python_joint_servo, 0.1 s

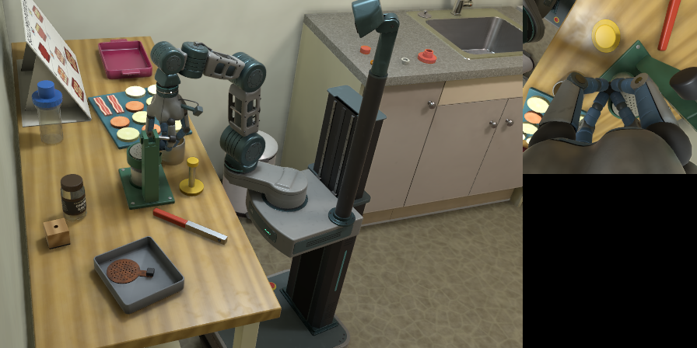R joints 47 -59 -3 79 9 104 12, 459 -65 1202, 0 4 -100, 99 -16 0, 11, tips 0 -16 156, 16 0 157, 0 14 156, -15 0 157. Torso joints 583. Base. Camera 1007 1230 2173, -45 -66 -60, -86 49 11
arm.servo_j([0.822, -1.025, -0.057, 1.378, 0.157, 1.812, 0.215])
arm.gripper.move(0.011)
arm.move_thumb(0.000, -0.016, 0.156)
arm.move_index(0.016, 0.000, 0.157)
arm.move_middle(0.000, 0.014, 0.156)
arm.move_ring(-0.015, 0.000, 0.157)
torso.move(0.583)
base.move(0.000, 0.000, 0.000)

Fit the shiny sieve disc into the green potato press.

arm.servo_j([0.831, -1.043, -0.066, 1.421, 0.183, 1.776, 0.199])
arm.gripper.move(0.000)
arm.move_thumb(0.000, 0.005, 0.143)
arm.move_index(-0.018, 0.002, 0.132)
arm.move_middle(0.000, -0.018, 0.133)
arm.move_ring(0.017, 0.002, 0.134)
